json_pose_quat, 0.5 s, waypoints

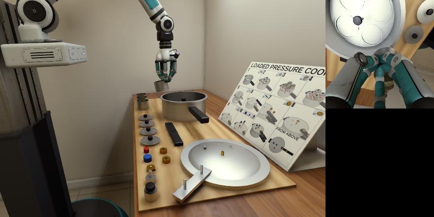R 555 90 191, 0 0 -100, -82 57 0, 6, tips 0 -10 146, 10 -3 147, 6 10 147, -7 10 147, -11 -3 148. Base. Camera 375 -828 328, 16 94 -30, 98 -18 -4
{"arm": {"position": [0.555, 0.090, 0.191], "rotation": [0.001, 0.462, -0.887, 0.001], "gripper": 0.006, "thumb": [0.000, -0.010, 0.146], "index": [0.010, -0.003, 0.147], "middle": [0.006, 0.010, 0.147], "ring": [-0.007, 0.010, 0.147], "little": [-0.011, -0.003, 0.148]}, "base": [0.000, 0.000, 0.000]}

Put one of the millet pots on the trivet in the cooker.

{"arm": {"position": [0.615, 0.081, 0.183], "rotation": [0.002, 0.527, -0.850, 0.002], "gripper": 0.000, "thumb": [0.000, -0.007, 0.145], "index": [0.006, 0.001, 0.144], "middle": [0.002, 0.003, 0.144], "ring": [-0.003, 0.004, 0.144], "little": [-0.006, 0.001, 0.145]}}
